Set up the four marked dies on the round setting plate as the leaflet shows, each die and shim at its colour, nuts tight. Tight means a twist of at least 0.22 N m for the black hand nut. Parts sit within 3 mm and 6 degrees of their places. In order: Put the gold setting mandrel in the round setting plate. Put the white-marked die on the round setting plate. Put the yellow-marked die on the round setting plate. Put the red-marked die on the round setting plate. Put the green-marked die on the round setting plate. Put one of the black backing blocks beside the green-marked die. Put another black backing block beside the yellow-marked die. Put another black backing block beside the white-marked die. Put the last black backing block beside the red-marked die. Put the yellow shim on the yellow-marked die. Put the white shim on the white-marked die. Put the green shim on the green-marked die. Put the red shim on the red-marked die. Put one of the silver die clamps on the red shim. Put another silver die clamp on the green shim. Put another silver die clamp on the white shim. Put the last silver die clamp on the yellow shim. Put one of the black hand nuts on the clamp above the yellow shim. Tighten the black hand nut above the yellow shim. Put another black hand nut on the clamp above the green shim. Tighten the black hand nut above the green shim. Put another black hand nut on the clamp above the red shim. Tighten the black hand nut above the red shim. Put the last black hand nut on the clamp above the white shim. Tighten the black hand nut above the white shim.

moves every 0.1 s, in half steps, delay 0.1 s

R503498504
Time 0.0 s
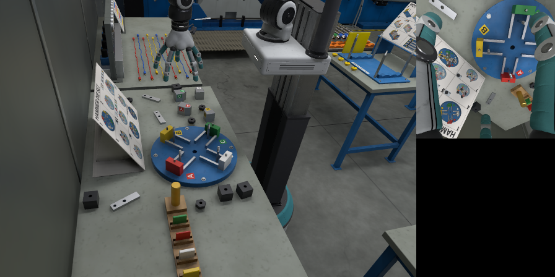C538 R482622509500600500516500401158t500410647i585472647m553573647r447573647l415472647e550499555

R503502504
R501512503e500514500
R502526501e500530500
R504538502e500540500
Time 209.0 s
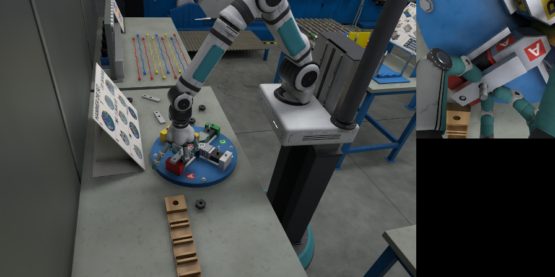C538 R489687460503600499586497449023t500479632i610464630m509516632r491517632l390464630e545545487

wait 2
R502500501t500516488i501500499m500485491r500486492
Rt500507496m499494497r500495497l499500500
Rt500499500i501500500m500500501r500500501l500501500
Ri501500500m500501500r499501500l501500500
Rt500499500m501501500
R501498503t500499500i499500500r499501500
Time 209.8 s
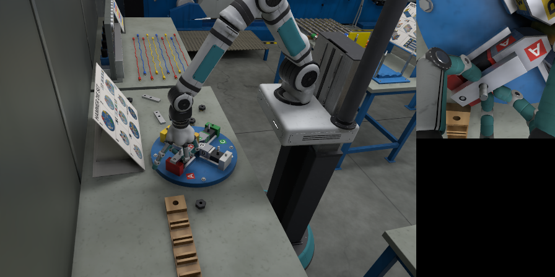C538 R489688460503600499586497449026t500477633i611464630m509517633r490518632l392465631e545545486

Rt500498500i499500500m502502500r498502500
Rt500494500m505505500r496505500l497499498
Rt500496500i502499499r495504500l496499498
Rt500498500i500500501m504503500
Ri500500501
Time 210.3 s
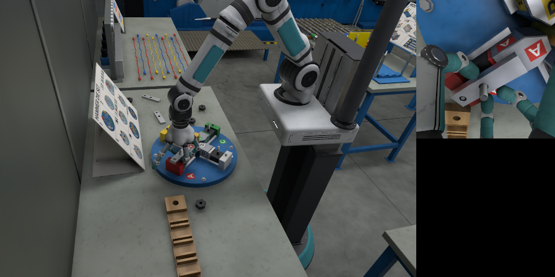C538 R489688460503600499586497449037t500472633i612463629m514522633r486522632l388463629e545545486

Rt500501500i501500500l499500500
Rm501500500
Ri501500499r499500500
hold
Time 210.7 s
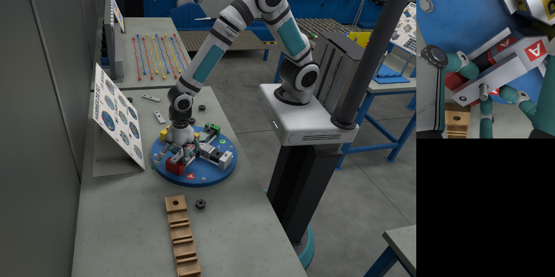C538 R489688460503600499586497449038t500473633i613463629m515522633r485522632l387463629e545545486

Rt500499500
R503480504i503499497m501501500
R502458505500502500500
R495440522502516501500
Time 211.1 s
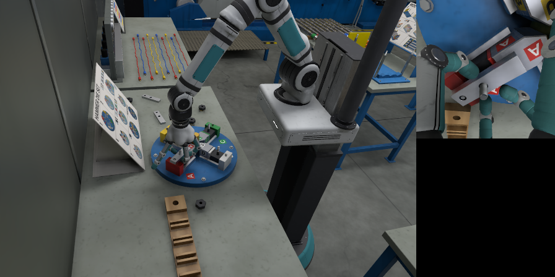C538 R489685460503600499586497449039t500472633i611464631m516522633r484522632l387463629e548543488

R487430545502532501500i502499498
R476450573500548500500
R468480592500562500500
R464502601503570499500
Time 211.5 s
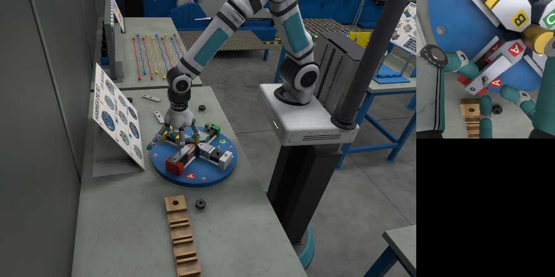C538 R485674472502600499568498427040t500472633i613463629m516523633r484522632l387463629e551539496

R465506602503570499500
R468506601502570501500
R469506604504570502500
R467506603504570502500
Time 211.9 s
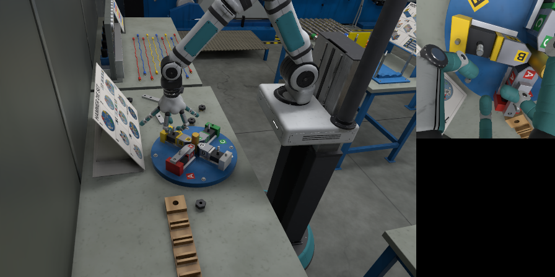C538 R476675493502600499521499402040t500472633i613463629m516523633r484522632l387463629e547541504

R465506602502570501500
R465506602502570501500
R468506601502570501500
R468506601504570502500
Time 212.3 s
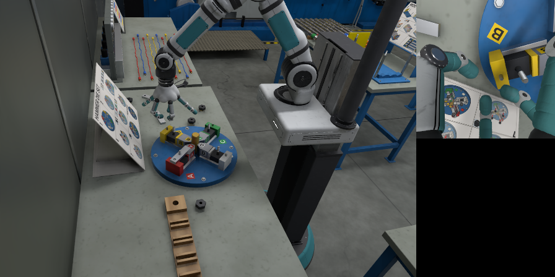C538 R468677515501600499468500405040t500472633i613463629m517523633r484522632l387463629e541545513

R466506600504570502500
R466516600502568501500
R467530598502568501500
R476554578502554501500
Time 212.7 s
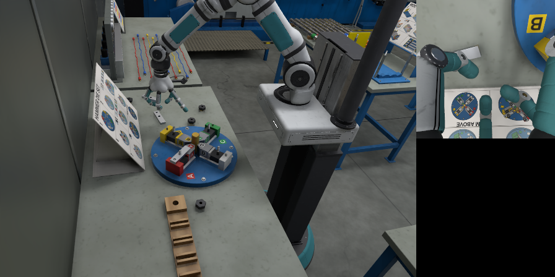C538 R460680537501600500425500434040t500472633i613463629m517523633r484522632l387463629e534552523

R484574550501536503500
R491570525501518503500
R500552509502506501500
R502528501
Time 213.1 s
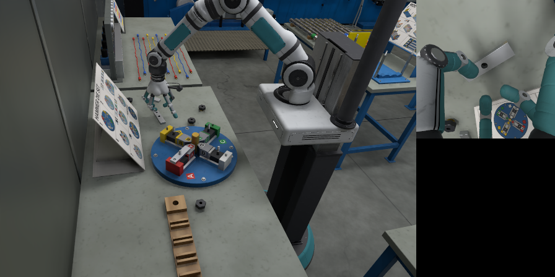C538 R456694547500600500411500454040t500472633i613463629m517523633r484522632l387463629e527561527

hold
hold
R503498499
R503498499
hold
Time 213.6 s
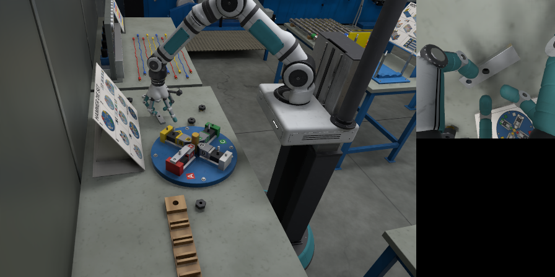C538 R456697547500600500411500454040t500472633i613463629m517523633r484522632l387463629e526562527

hold
R502498496
hold
hold
hold
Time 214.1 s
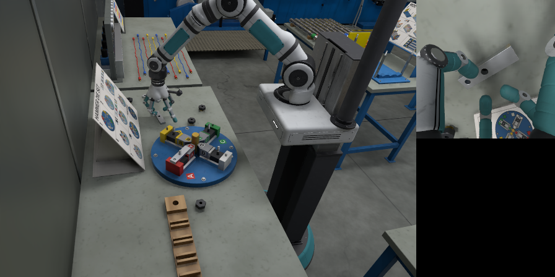C538 R456697546500600500411500454040t500472633i613463629m517523633r484522632l387463629e526562527

R502512501
R502524501
R500530500498502499500
R500528500
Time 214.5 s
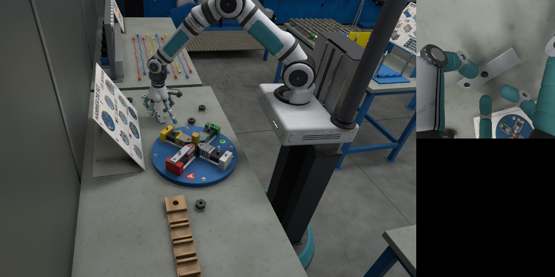C538 R456700547500600500411500454040t500472633i613463629m517523633r484522632l387463629e524565528

R503524499
R503518499
R503510499
hold
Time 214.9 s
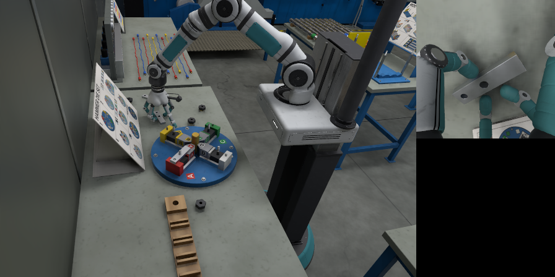C538 R456705546501600500411500455040t500472633i613463629m517523633r484522632l387463629e523568528

hold
hold
Rt500504500m498497500r502497500
Rt500505500m497496500r503496500
Rt500505500m497496500
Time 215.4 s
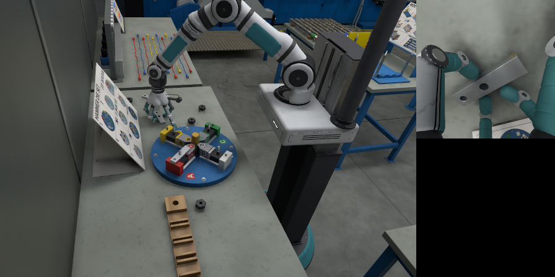C538 R456706546500600500411500455034t500475633i613463629m515521633r485520632l387463629e523568528

Rt500504500m497496500r503496500
Rt500504500m497496500r503496500
Rt500504500m497495500r499500500
Rt500503498i499500501m498497498r501497498
Rt500509492i497501503m495492493r505492493l503501503
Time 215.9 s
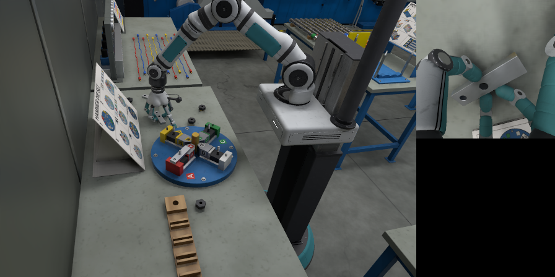C538 R456706546500600500411500455027t500479634i613463629m512518634r487518633l387463629e523568528

Rt500515487i494502505m492487488r509487489l506502505
Rt500516487i493503507m492486487r509486488l507502506
R502486501t500516488i494502505m492485488r508485489l506502505
R503468499i494502505m493485489l506502505
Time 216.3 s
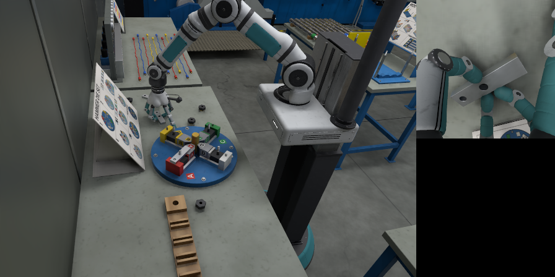C538 R457706546501600500411500455025t500480632i606465635m510518632r490518632l393465634e523567528

R520450493500506500500i494502505m495485489r505485490l506502505
R546442482500516500500t500517487i494502504r504485490l506502504
R570446472502522501500i497501502
R584458466500528500500m497484490r503484490
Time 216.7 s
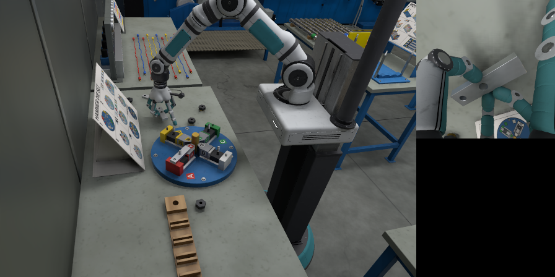C538 R463696544500600500408500462024t500480632i599468641m508518632r491518632l400468640e531556525

R592468464500530500500l504501502
R593472462500532500500l505502503
R591470458498532499500t500517486m498484489l506502503
R587468456498534499500
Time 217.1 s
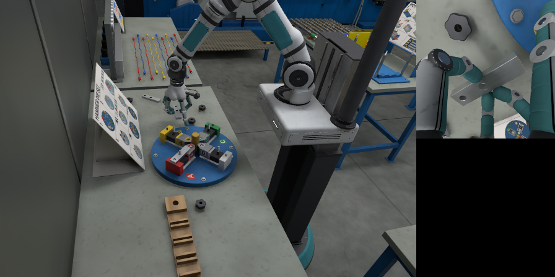C538 R483689536499600500401499484023t500480633i597469642m508517632r492517632l405469642e544543521

R582468454501534498500r502483489l504501502
R575468450501534498500r501483490l504501502
R565468447498536499500
R555468448498536499500m499483490
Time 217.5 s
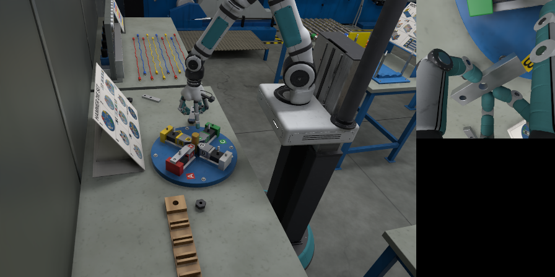C538 R500683526499600501401499510023t500480633i597469642m508517632r491517632l410471645e558535515

R547466446498534499500
R540466442498534499500
R536470442498534499500m500483490r500483490
R533474447498532499500
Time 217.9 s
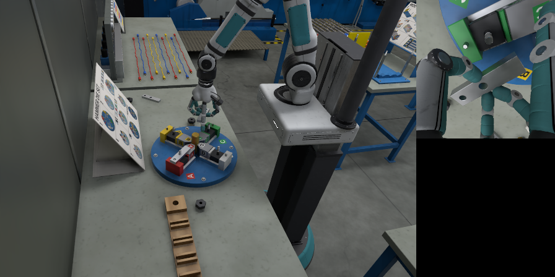C538 R510676513499600500407499536023t500479633i597469642m508517632r492517632l411471645e571530509

R525488459498526499500
R515512476498516499500m501483490r499483490
R506522489
R503512499500502500500
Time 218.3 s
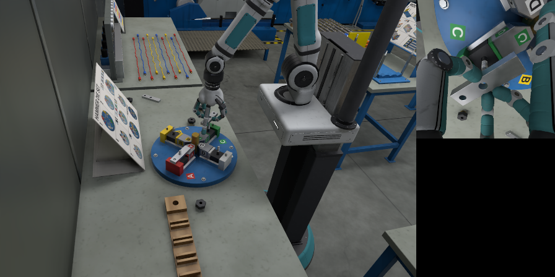C538 R515676506500600500414500551023t500479633i597469642m508517632r491517632l411471645e572530508

Rm502483490r498483490
R502496501
hold
Ri506498496m503483490r498483490l490497494
